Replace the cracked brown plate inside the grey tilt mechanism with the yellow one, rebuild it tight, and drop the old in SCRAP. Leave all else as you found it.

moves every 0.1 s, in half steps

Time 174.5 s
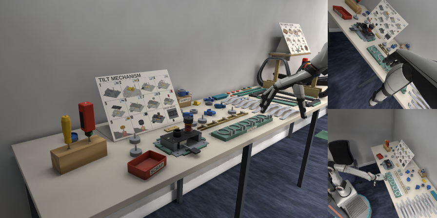C518 R634583498501600500413500549136t521485675i530648677m506649678r482650673l460647646e694477397

hold
hold
E505491
E515472
E525453
E526450
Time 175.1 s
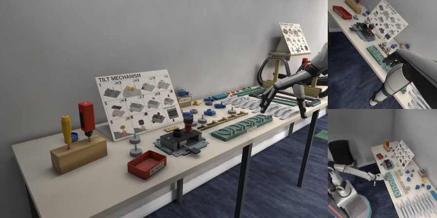C518 R634583498501600500413500549136t521485675i530648677m506649678r482650673l460647646e694477397

hold
hold
hold
hold
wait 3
B501500500
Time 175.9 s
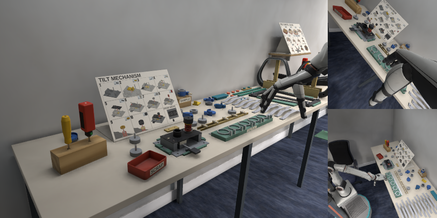C518 R634583498501600500413500549136t521485675i530648677m506649678r482650673l460647646e694477397

B507500500
B518500500
B529500500
B539500500
B548500500
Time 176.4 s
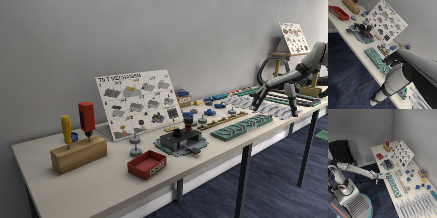C518 R624583503500600500413500549136t521484675i530648677m506649678r482650673l460647646e685477403

B556500500
B561499500
B564499500
R500500500 B566500500
B567500500
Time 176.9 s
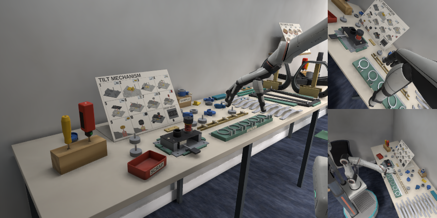C518 R595583520500600500413500549136t521484675i530648677m506649678r482650673l460647646e656477419

B565500500
B561500500
R502498499 B555500499
B547499499
B540499500
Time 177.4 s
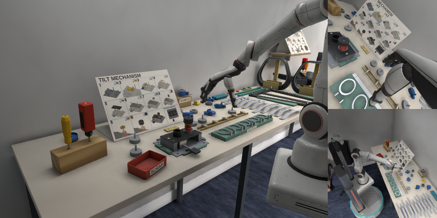C518 R567583535501600500413501549136t521484675i530648677m506649678r482650673l460647646e628477435

B531500501
B520500500
hold
hold
hold
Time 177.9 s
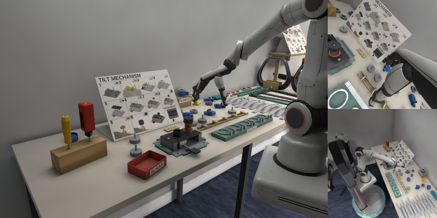C518 R560583540501600500413501549136t521484675i530648677m506649678r482650673l460647646e620477439

hold
hold
hold
hold
hold
Ri501500500r500491501l500499501
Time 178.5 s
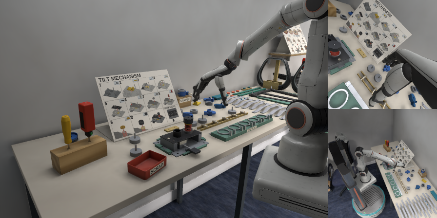C518 R560583540501600500413500549136t521484675i530648677m506649678r482650673l460647646e620477439

Ri502500500m502500500r500454496l502475509
Ri503500500m503500500r502414462l507431500
Rr503424433l510413463
Rr503461430l507441435
Rr501492460l502480443
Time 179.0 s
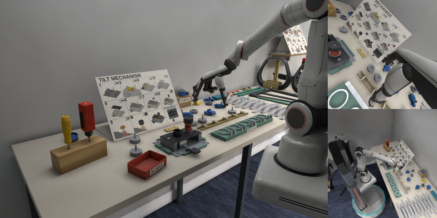C518 R560583540501600500413500549136t521484675i533648677m509649678r485557602l470554601e620477439

Ri501500500r501499487
Rr500500497l501500493
R499498498500502500500t500505501i500492501m500495500r500501498l501500497
R498498494500504500500t500510501i500487501m500489500
R493498488500510500500t500511501i500486500m500488500r500500499
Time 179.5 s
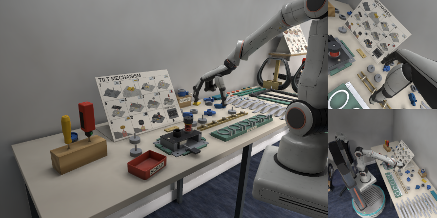C518 R559583539501600500414500551126t522492676i533637678m508641678r486557594l470555585e620477439

R486496480500518500500t500513500i500489500m500488500
R480494472500524500500t500512500i500488500m500488500
R478492466500528500500t500512500i500487500m500488500
R475492463500530500500t500513500i500488500m501488500
R475492466500530500500t500512500i500488500m501488500
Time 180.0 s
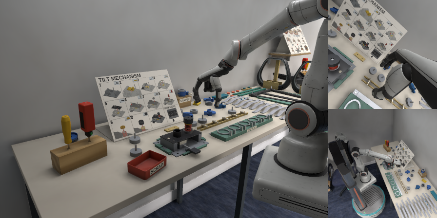C518 R553582531501600500429501571087t522511677i533618678m509622678r486557594l470555585e624477429

R476494468500528500500t500511500i500488500m500488500
R479494471500526500500t500510500i500488500m500488500
R478494469500526500500t500510500i500495500m500488500
R476494470500526500500t500509500i500496500m500495500
R478494469500528500500t500502500m500496500
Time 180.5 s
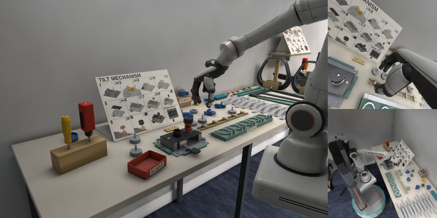C518 R547581523501600500449500586058t522527677i533605678m509606678r486557594l470555585e630478425

R475496466500530500500t500503500
R475494466500530500500i500498500m500497500
R474494465497532500500t500511498i500494499m500494498r500500497l500501497
R474494465497534500500t500501500i500499500m500499500r500500499l501500500
R474496465499534498500i500502500m500502500r500500501
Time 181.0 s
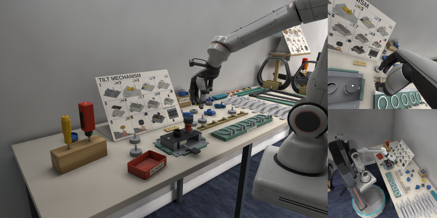C518 R541579514500600500478500597048t522532676i533601678m509602677r486557592l470556584e632478427

R474494465500534500500m500503501r500500502
R474494465500532500500
R474494465499532498500
R475496463496532498500
R473496463497532500500
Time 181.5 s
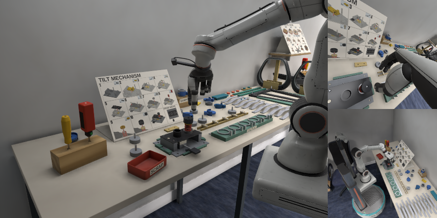C518 R533577504500600501509499600054t521529677i533604678m509604678r486557594l470555585e626477433

R473496463497532500500
R474498465497532500500
R479502468497532500500
R482506471496532498500
R485514479496530498500
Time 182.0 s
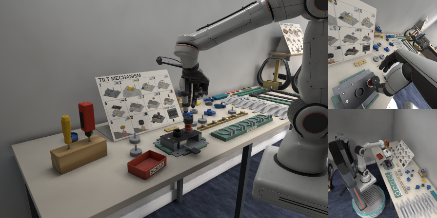C518 R527577495500600501538499592054t521529677i533604678m509604678r486557594l470555585e613478436

R490522488497526500500
R498528494497520500500
R502524499499512498500
R503518500500506500500
R500510500498502501500
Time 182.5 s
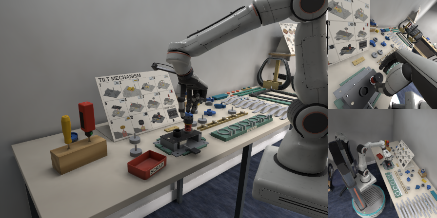C518 R526583494500600501551499586054t521529677i533604678m509604678r486557594l470555585e605479438

hold
hold
R503498500500500500500
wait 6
R503498500
hold
hold
hold
R504506499
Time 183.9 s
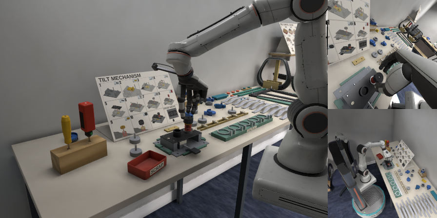C518 R526583494500600500551500586054t521529677i533604678m509604678r486557594l470555585e605479439

R506514501
R507522502
R510528502502500499500
R510526502
R507518502499498498500t500504500i500498500m500497500
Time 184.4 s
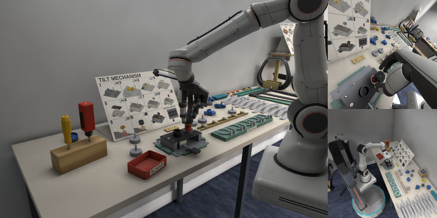C518 R528589495501600501551499586054t521529677i533604678m509604678r486557594l470555585e603479439

Rt500506500i500496500m500495500
R503500500500500500500i500496500m500495500
Rt500505500i500496500m500495500
Rt500504500i500496500m500495500
Rt500504500i500496500m500495500
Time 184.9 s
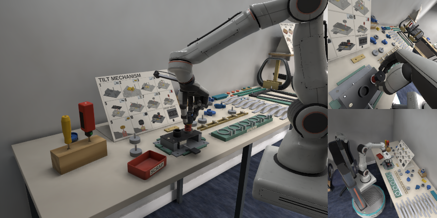C518 R528590495501600500550499587040t522536677i533598678m509597678r486557594l470555585e603479439

Rt500504500i500496500m500495500
Rt500499500i500495500m500499500
Rt500507498i500497499m500497498r500500499l500500499
Rt501521494i499491497m499490496r500501496l500500497
Rt503534489i498486495m499485494r500500496l501500496
Rt502526492i498488497m500489496r500500496l501501496
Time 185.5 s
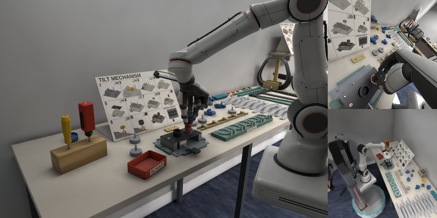C518 R528590495501600500550499587033t522539676i534595677m508593677r486557591l470555582e603479439

R501498502500498500500t502526493m500489496r500500496l501501496
R501498502500488500500r500500496l501501496
R501498502500474500500t502527492i498487497m500488496r500501496
R501498502501458502500t503531490i498485496m500486495r500501496l500501497
R501498502500444503500t504533489i498484496r500501496l500501497
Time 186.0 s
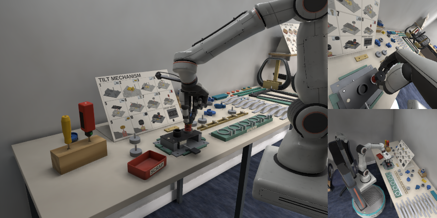C518 R528590495502600500533499594033t521539676i533595678m509593677r486558585l470557577e609478438

R503498500498436501500t505536488i498482495m499484494r499501496l500501497
R500498500501438502500l500501497
R500496500501452502500r499502498
R500496500500468503500t504536487r500502498l500501498
R501498502500484503500
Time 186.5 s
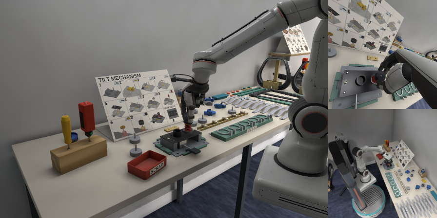C518 R528591495501600501485500599032t521540676i534595678m508592677r486560580l469559573e623477434

hold
R500498500500500500500
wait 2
R500496500t502519495i499491498m500492497
Rt501500500i500500501m500499500
Rt500499500i500501500m500501500
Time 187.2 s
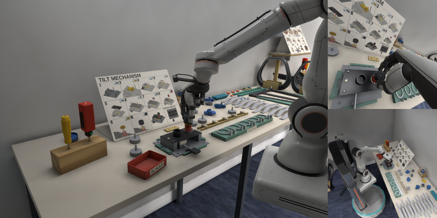C518 R528590495501600501483499598034t521539676i534596678m508593678r486560580l469559572e624477433

R500496500t500499500i500501500m500501500
Rt500499499i500502499m500502499
Rt500498500i500503500m500502500
Rt500491500i500508500m500509500r500500504l501498505
Rm501511500r500498505l500498504
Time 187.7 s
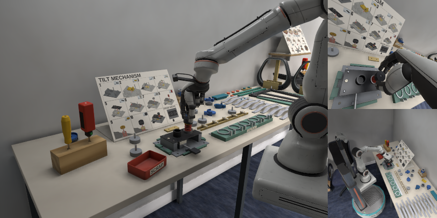C518 R528590495501600501483499598043t521535676i534600678m508598678r486560580l469558573e624477433

Ri500504500m501508500r500496506l501497508
R503498503t500498500m501502500r500498508l500499505
R502496512
R502494522m500499500r500501505l501500502
R518496532r500500503l501500502
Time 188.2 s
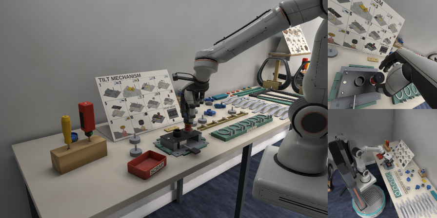C518 R528589497501600501483500598055t521528676i534605678m509605678r486557591l469556581e624477433

R535498541r500500503l501500502
R527498553500500500500t500505500l500500503
R501498561t500507500
R468498549t502508500
R447498527t504508500
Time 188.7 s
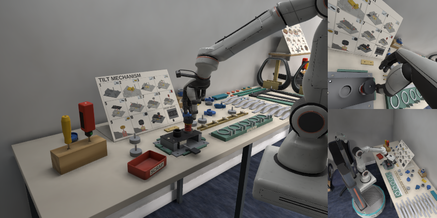C518 R530589509501600499482501598055t516528677i534605678m509605678r486557594l469556584e621477435

R441500497t507505500
R448500467t508499500
R474500446t506495501
R504500438t503491501
R535500448t499489501
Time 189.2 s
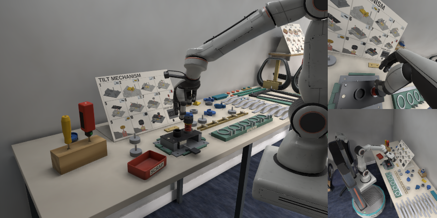C518 R521589502501600501483500598047t528537676i534605678m509605678r486557594l469556584e616477436

R556500470t496489501
R561500502t492492501
R554500531t491498500
R529500551t492503500
R499500560t495506499
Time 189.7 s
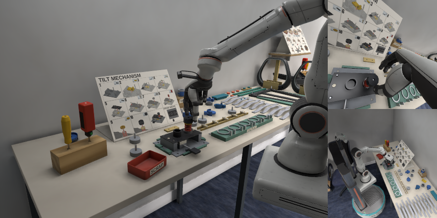C518 R533589504501600500483500598063t520521677i534605678m509605678r486557594l469556584e625477433

R469500548t499508499
R449500529t503509499
R442498495t507507500
R448498465t509502501
R475500443t509496502
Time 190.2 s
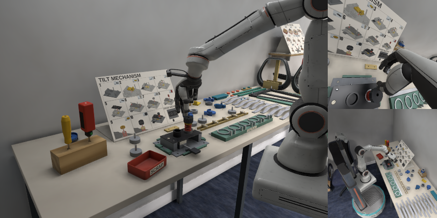C518 R521588508501600500482500598045t519538675i534605678m509605678r486557594l469556584e615478438

R502502436t505491502
R535502448t501487502
R557500469t496487501
R562500501t492491500
R554500531t491497500
